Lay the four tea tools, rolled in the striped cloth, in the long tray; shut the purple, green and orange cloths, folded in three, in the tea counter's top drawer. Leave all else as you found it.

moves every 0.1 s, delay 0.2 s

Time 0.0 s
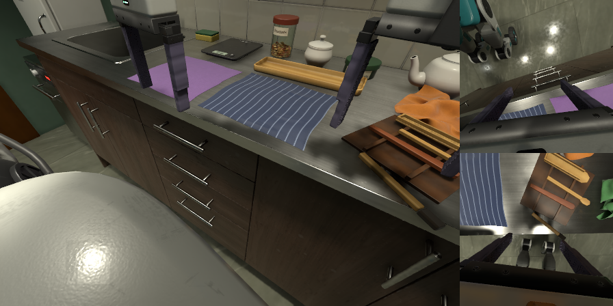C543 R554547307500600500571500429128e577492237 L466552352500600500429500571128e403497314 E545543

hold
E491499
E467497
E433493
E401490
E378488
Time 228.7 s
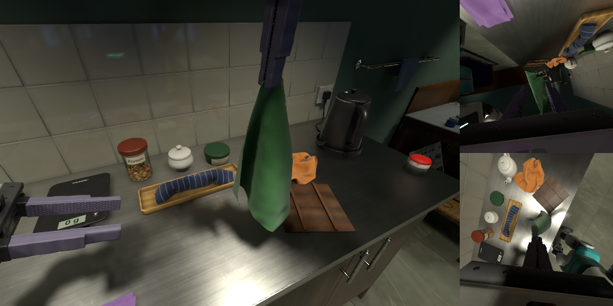C533 R515521332494599511565512425002e582488303 L457567311587529540459498591049e371546214 E475533

R500500500501497500500 L503500501500500498500e501509501
R500500500500498500500 Le500504499
R500500500500499500500
hold
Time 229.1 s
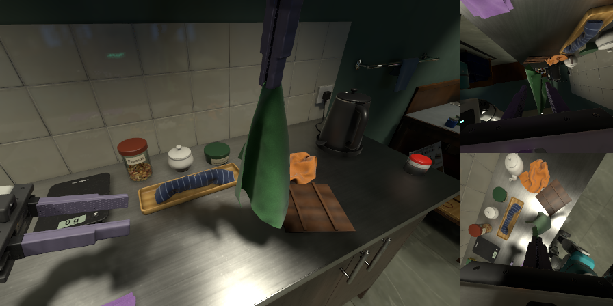C533 R515521333495599512569513429002e582489303 L459567311588526540459500591049e371549215 E475533

hold
hold
hold
hold
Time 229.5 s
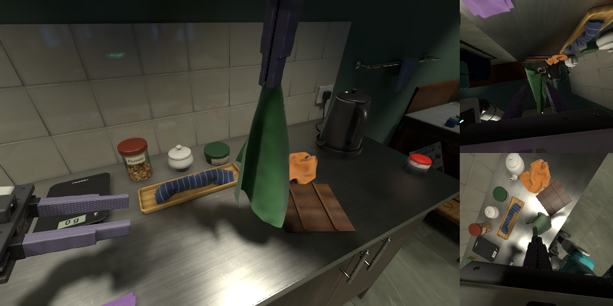C533 R515521333495599512570513430002e582489303 L459566311588526540459500591049e371549215 E475533

hold
hold
hold
hold
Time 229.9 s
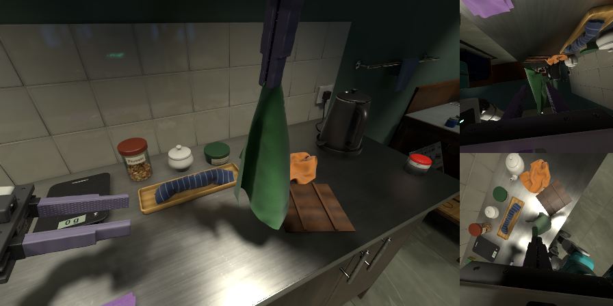C533 R515521332495599512570513430002e582489303 L459566311588526540459500591049e371549215 E475533

hold
hold
hold
hold
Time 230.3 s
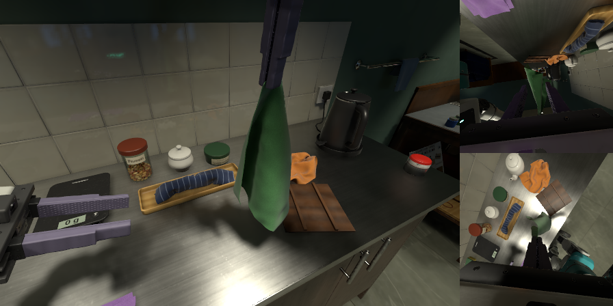C533 R515521332495599512570513430002e582489303 L459566311588526540459500591049e371549215 E475533

hold
hold
hold
hold
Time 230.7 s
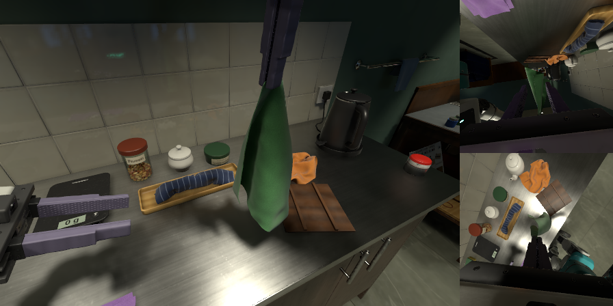C533 R515521332495599512570513430002e582489303 L459566311588526540459500591049e371549215 E475533

hold
hold
hold
hold
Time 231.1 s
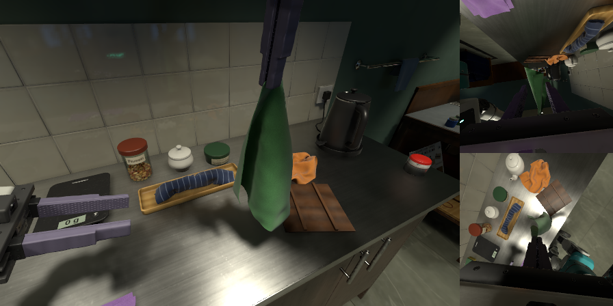C533 R515521332495599512570513430002e582489303 L459566311588526540459500591049e371549215 E475533

hold
hold
hold
hold
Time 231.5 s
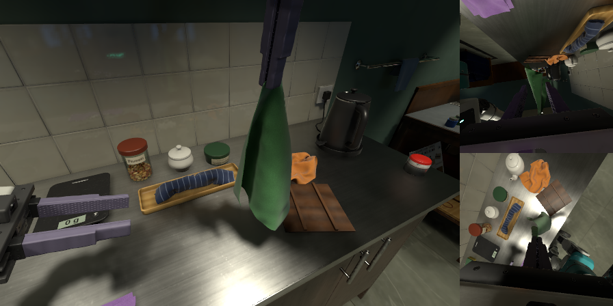C533 R515521332495599512570513430002e582489303 L459566311588526540459500591049e371549215 E475533

hold
hold
hold
hold
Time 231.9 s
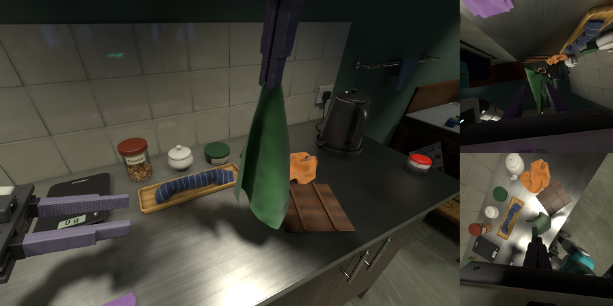C533 R515521332495599512570513430002e582489303 L459566311588526540459500591049e371549215 E475533

hold
hold
hold
L501500501500499500500
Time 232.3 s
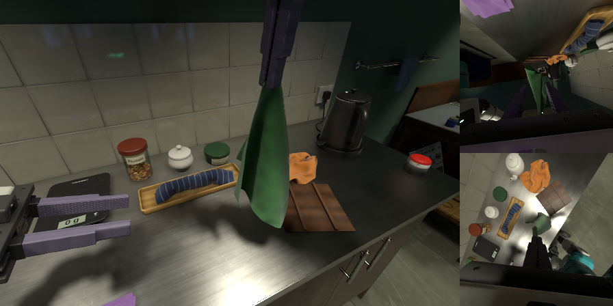C533 R515521332495599512570513430002e582489303 L459566311588526540459500591049e371549215 E475533

R500500500500501500500 L503500501500498500500e500504498
R500500500500503500500 L506501501500497499500e501508499
R500500500500504500500 L508502502501496499500e501507499
R500500500500505500500 L511503503501494499500
